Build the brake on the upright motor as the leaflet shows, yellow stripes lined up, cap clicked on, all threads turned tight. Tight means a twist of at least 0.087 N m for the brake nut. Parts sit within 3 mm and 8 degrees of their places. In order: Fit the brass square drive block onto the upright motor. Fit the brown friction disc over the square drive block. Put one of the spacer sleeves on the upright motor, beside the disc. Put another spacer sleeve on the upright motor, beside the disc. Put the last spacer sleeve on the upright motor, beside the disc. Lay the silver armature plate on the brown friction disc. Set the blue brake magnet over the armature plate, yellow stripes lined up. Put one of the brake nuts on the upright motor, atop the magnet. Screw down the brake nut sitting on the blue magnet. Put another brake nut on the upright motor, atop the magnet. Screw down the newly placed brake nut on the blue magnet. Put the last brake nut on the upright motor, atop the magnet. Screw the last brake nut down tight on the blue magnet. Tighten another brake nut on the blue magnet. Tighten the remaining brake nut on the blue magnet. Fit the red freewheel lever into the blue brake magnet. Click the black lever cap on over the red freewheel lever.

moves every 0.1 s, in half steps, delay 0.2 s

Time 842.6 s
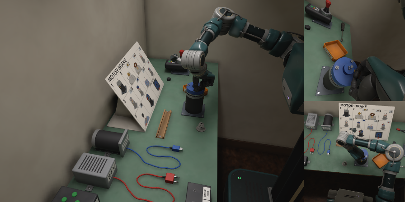C536 R548635452500600499573501568000t517535606i519556607m507544572r490540565l479539558e576572496

R499500496500608500500t502509496i501492496m500500497e516508538
R499500496500610500500m500500497r500501498l500501498
R499500496500608502500e533500557
R499502496500598500500t501508496i501493496
R500500498500564500500t500503499i500498499m500500501r500499500
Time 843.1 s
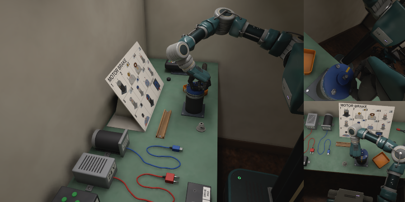C536 R547635451500600500597500478000t517536606i519556607m507544568r490540561l479540555e580574504

R502500498500520500500t500499500i500501500r500499501l501500501e510498513
R502502498500464502500t500498500i500501500
R504502497500418500500i499502500e466504451
R504500497500396500500t500498500e462500439
R504498497500390500500i500501500
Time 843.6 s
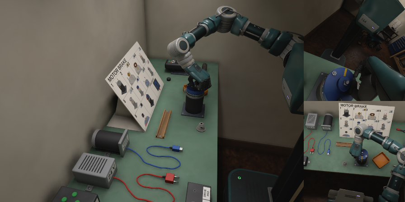C536 R547635451499600500592501460001t517535606i519557607m507544569r490540562l479540555e584574510

R504498499500390500500e476496451
R504498501502392500500t501502501i500498501m499500506r500500504l500499504
R502498500502394500500t501504501i500496501e492488473
R502498500502402500500i500495500
R502498498502436500500t500499499i500499499
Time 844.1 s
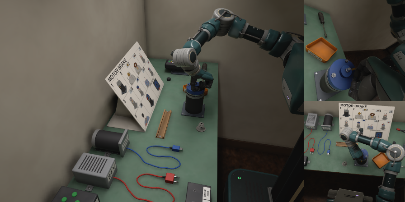C536 R548635452500600499585501553001t517534606i519558608m506543571r490540564l479540557e577573498

R502500498500480500500t500503497i501496497m500500499r500501499
R501502496500536500500m500500498r500501498l500500499e497502496
R501502496500582500500t500504498i501495498m500500497l500500498
R499500496500604500500m500500497r500500498e503512516
R499500496500610500500t501505498i501495497m500500497r500500498l501500498
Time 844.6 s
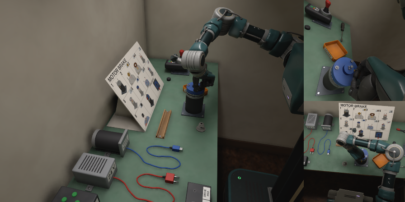C536 R548635452500600500573501569000t517535606i519557608m506543573r490541564l478539559e576572496

R499500496500610500500i501494497r500501498l501501498e516508538
R499502496500610500500t502506497i501493496m500500498r500501498
R499502496500606502500t502507497e533502557
R499502496500596502500t501505498i501494497l500500499
R500500498498560500500t500502499i500498499l500499500
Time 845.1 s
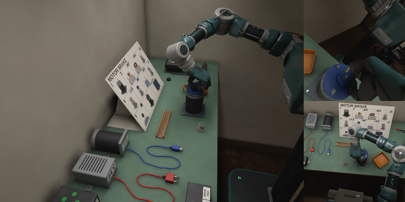C536 R547635451500600500599500487000t517535606i519556608m506543569r490541562l479540556e580574504

Rt499500500i500501500m500500501r500500501l500500501e510498515
Rt500498500i500502500l500500501
Rt500497500i500502500
Rt500496500i500503500
Rt500499500i499504500m500500502r500499501l500499501
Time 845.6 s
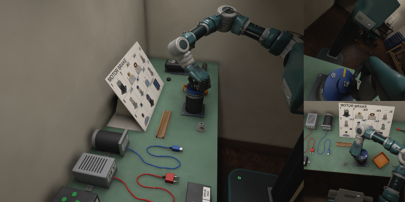C536 R547635451500600500584500445001t517535606i519557608m506543569r490541562l479540556e585574512

Rt500500501m500500503r500500502l500500501
Rm500500503r500500502l500500502
R502500498502480500500t501500500i500499499m500500503r500500503l501499502
R504500497502442500500t501502499i501496499m500500501r500499501l501499501
R503500495500410500500t501501500i500499500m500500501r500499502l501499501e463506445
